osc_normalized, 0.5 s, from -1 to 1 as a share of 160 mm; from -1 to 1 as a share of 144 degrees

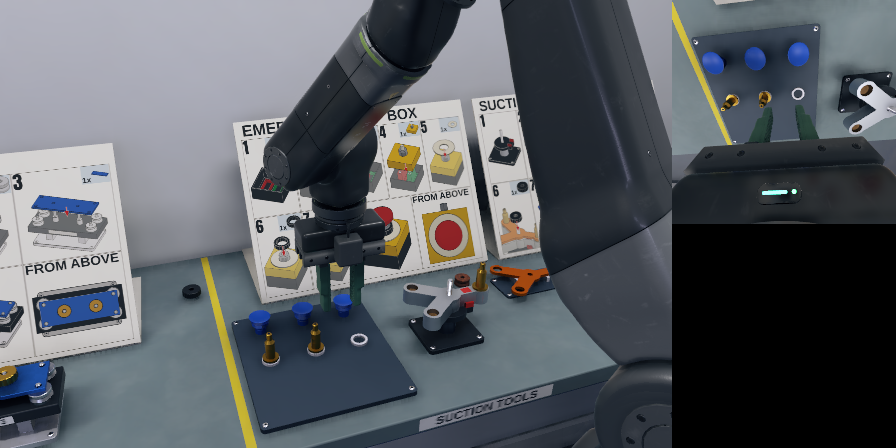R 499 -41 93, 0 -1 -100, -40 -92 1, 33. Base. Camera 8 401 548, 67 -59 -46, -67 -75 -1

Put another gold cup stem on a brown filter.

[0.084, 0.178, -0.051, 0.000, 0.000, 0.000, 0.41, 0.000, 0.000, 0.000]
